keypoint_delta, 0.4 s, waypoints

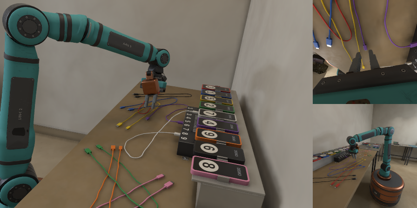R 13 447 1086, -9 97 -25, 94 0 -34, 23. Camera 513, 4 37 93, 100 -10 0

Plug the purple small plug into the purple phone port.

R498550486500500501499500500
